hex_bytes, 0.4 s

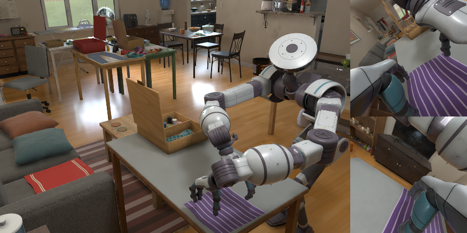R 263 845 1136, 0 100 0, 59 0 -81, 87, tips 21 4 153, 30 112 154, 6 112 154. L 107 844 1036, -1 100 0, 58 1 -81, 87, tips 21 -4 153, 30 -112 155, 6 -112 154. Base. Camera 915, -1 40 92, 100 3 0

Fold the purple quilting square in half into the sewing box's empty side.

7F68078708008008004358008008008008008008008008007F7801880800800800449800800800800800800800800800800800800
